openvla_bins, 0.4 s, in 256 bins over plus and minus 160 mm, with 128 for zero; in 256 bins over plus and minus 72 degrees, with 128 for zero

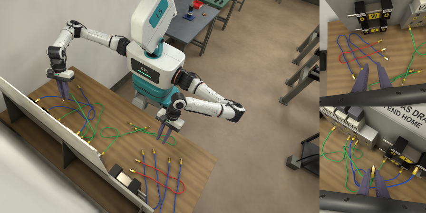R -550 -61 1023, -14 79 60, -98 -19 2, 15. L 8 173 925, -29 76 58, -83 -50 25, 26. Base. Camera 1095, 9 -57 -82

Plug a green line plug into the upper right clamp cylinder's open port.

94 142 137 124 148 157 0 128 128 128 128 128 128 52 128 128 128
